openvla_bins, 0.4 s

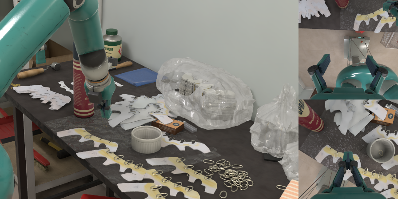R -124 37 1441, 9 66 74, 95 17 -27, 0. L -330 -117 1401, -5 91 41, 61 35 -71, 96. Camera 718, 5 -91 -41

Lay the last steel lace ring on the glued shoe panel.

181 140 115 113 97 120 0 128 128 128 128 128 128 255
